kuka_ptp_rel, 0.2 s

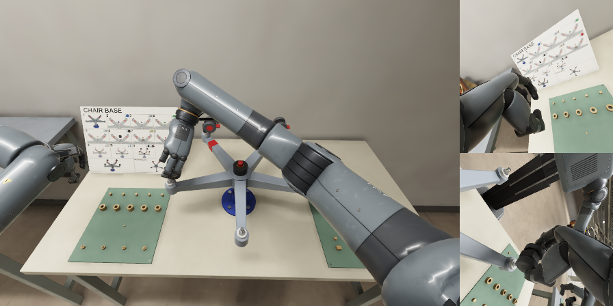R joints 69 15 -39 61 102 -102 -123, 569 80 278, 9 49 -87, -98 18 0, 42, tips 18 17 124, 26 76 124, 6 75 125, -14 43 56. L joints 19 58 -17 112 38 -76 44, 603 348 261, 1 0 -100, -98 -17 -1, 10, tips 18 -28 108, 26 -65 109, 6 -43 75, -13 -41 67. Torso joints 681. Base. Head -10 43. Camera 132 -14 715, 72 -13 -68, -17 -98 0

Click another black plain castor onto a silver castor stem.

R: PTP_REL {A1 -0.24, A2 -0.27, A3 -0.34, A4 -0.10, A5 -0.63, A6 0.54, A7 -0.52}
R: GRIP(27.4)
L: GRIP(10.6)
